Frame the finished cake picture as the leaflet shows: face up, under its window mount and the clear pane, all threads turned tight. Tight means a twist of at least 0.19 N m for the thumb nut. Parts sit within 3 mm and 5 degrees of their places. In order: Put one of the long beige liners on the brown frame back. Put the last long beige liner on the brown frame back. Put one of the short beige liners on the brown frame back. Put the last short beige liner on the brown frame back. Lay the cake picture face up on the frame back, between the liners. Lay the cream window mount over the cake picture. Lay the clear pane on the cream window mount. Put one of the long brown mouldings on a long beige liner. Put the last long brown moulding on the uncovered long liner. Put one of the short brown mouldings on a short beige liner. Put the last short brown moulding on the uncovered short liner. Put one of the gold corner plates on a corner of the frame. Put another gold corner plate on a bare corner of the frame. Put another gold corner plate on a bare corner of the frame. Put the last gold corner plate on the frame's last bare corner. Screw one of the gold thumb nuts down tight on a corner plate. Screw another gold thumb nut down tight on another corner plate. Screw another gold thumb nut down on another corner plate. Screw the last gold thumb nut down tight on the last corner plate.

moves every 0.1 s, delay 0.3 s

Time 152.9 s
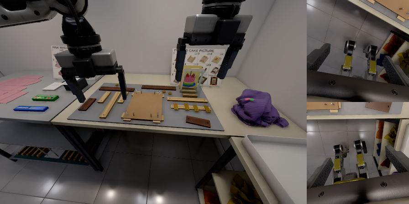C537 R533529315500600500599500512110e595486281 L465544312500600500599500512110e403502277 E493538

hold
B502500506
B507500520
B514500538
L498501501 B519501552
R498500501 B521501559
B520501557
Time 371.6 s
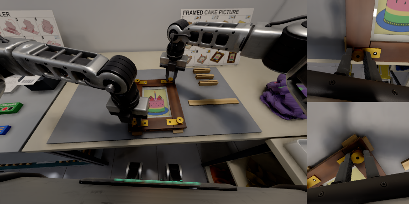C553 R524588352501600500591499459024e577525304 L484588293500600500597500477025e413527304 E502553

R500500500500556500500 L501501500500548500510
R501500500500556500500 L501501500500531500500
R501500499500556500500 L500500500500508500500
R501500499500556500500 L500499500500481500500
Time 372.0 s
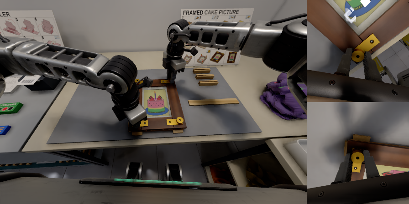C553 R524588352500600500531499405024e576524304 L484588293500600500553500415027e413527304 E502553

R501500499500556500500 L500500500500460500500
R501500499500556500500 L500500499500450500500
R500500498500556500500 L500500500500448500500e499500500
R500500498499556500500e500494499 L500500500500448500500
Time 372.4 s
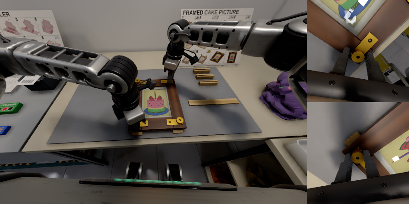C553 R524588352500600500450500414024e576523304 L484588293500600500555500416035e413527303 E502553

R500500498499556500500 L500500500500448500500
R500500498499556500500 L500499499500448500500
R500500498499556501500 L500500500500448500500
R499500498500556501500 L500500500500449500500
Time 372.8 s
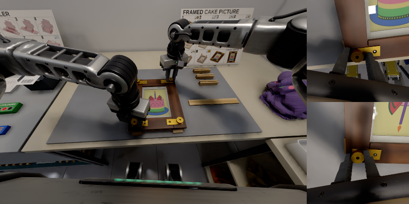C553 R524588352500600500402500480024e576521304 L484588293500600500598500479035e413527303 E502553

R499500498500556500500 L500500500500449500500
R499500498499555501500 L500500500500448500500e499500500
R499500498499555501500 L500500500501448500500
R498500499500556500500 L500500500501448500500
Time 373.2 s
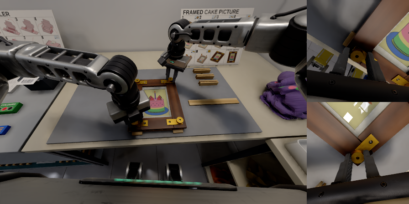C553 R524588352500600501420499559024e576520304 L484587293500600500585500553035e413529303 E502553

R498500499500552500510 L500500499500449499500
R498500499500533501500 L499500500500449499500
R500500500500509500500 L499500500500448500500e500501500
R501500500500481500500 L500500500500448500500
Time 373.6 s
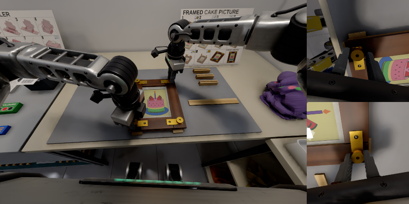C553 R524588352500600501489499599025e576519304 L484588293500600501523499597035e413530304 E502553

R500500500500459500500 L501500500500449500500
R500500500500450500500 L500500500500449500500
R500500500500449500500 L500500500500448500500
R500500500500449500500 L500500500500448500500e500502500
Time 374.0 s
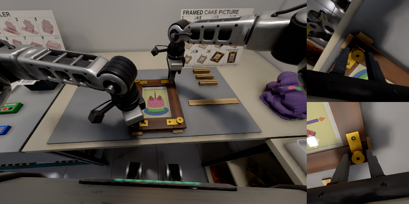C553 R524588352499600501488499599034e576519304 L484588293500600501449499586035e413531303 E502553

R500500500501449500500 L500500500500448500500
R500500500501449500500 L500500500500448500500
R500500500500449499500 L500500500500449500500e500502500
R500500500500449499500 L500500500500449500500
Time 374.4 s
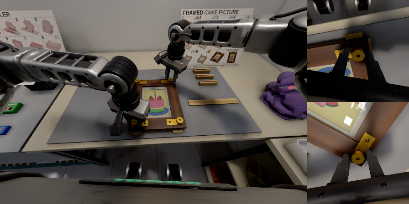C553 R524588352499600500422499563034e576521304 L484588293500600500403499526035e413533303 E502553

R500500500500448500500 L500500500500452500465
R500500500500448500500e499498500 L500500500500470500500
R500500500500449500500 L501500500500493500500
R500500500500449500500 L501500500500522500500
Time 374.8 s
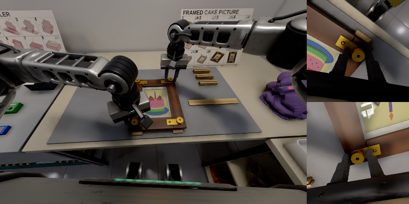C553 R524588352500600500400500492034e577522304 L484588293500600500413500451030e413534303 E502553

R500500500500449500500 L501500500500545499500e500494500
R501500500500449500500 L501500500500555500500
R500500500500449500500 L501500500500557500500
R500500500500449500500 L501500500500556500500
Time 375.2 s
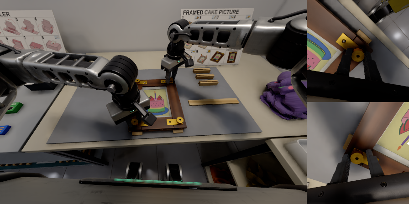C553 R524588352500600499434499424034e576522304 L484588293499600500410499456025e413534303 E502553

R500500500500449500500 L501500500500556500500
R501501500500448500500 L500500500500556500500
R501500500500448500500 L500500500500556500500
R500500500500449500500 L500500500500556500500e499494500
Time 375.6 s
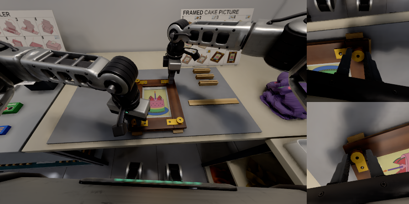C553 R524588352500600500505500400034e576523304 L484588293499600501407499537025e413533303 E502553

R500500500500449500500 L500500501500556500500
R500500500500449500500 L500500501500556500500
R500500500500452500500 L500500501500552500500
R500500500500470500500 L500500501500533500500
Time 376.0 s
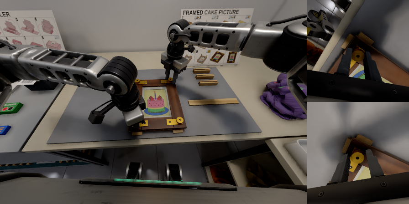C553 R524588352500600500573500432034e577524304 L484588293500600501466499594025e413531303 E502553

hold
R500500501500499500500
hold
hold
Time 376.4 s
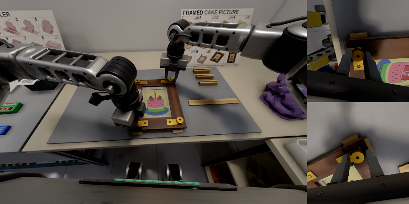C553 R524588352500600500598500481034e577525304 L484588293501600501526499597025e413530303 E502553

R500501500500500499466 L500500501500523501500
R499501500499504499500 L500500501500546501500
R499500500499523500500 L500500501500554500500
R499500500500544500500 L500500501500555500500e500495500
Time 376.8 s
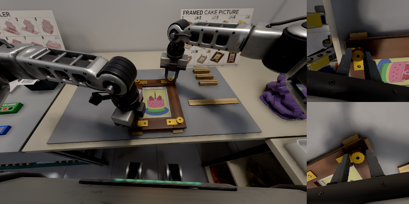C553 R524588352500600500598500481034e577525304 L484588293501600501530499595025e413530303 E502553

R500500500500554500500 L500500501500556500500
R500500500500556500500e498495501 L500500501500556500500
R500500500500556500500 L500500501500556500500
R500500500500556499500 L500500501500556501500
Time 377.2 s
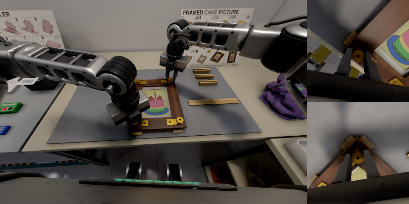C553 R524588352501600499581499441025e576525304 L484588292501600500590499544025e413529303 E502553

R500500499500556499500 L500500501500556501500
R500500499500556499500 L500500501500556500500
R500500499500556500500 L500500501500556500500e501495501
R500500499500556500500 L501500501500552500510
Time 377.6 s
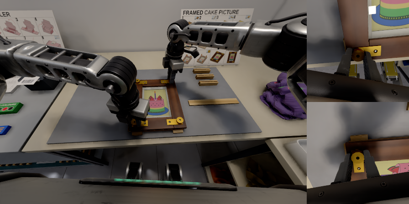C553 R524588352500600499510499400025e576524304 L484588292500600500593500463025e413528303 E502553

R500500499500556499500 L501500501500533500509
R500500499500556499500 L500500500500509500500
R500500498500556499500 L499500499500481500500
R499500498500556500500 L500500499500459500500
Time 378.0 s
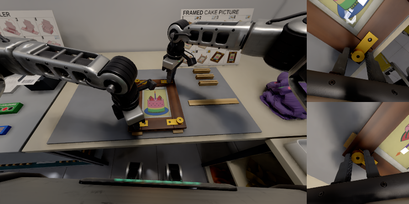C553 R524588352500600499433499426025e576523304 L484588293500600500540500409035e413527303 E502553

R499499498500556500500e499493500 L500500500500450500500
R499499498500555500500 L500500500500449500500
R499499498500555500500 L500500500500449500500e500500500
R499499498499556500500 L500500500500449500500
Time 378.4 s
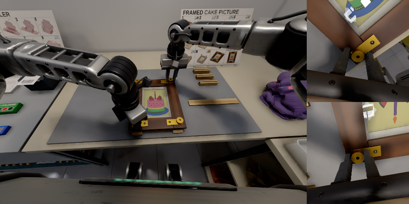C553 R524588352499600500400499501025e576522304 L484588293500600499570500428034e413527303 E502553

R498499499499556500500 L500500500500449500500
R498499499500556500500 L499500500500449500500
R498499499500556500500 L500500500501449500500
R498499499500552500510 L500500499501448500500e501499501
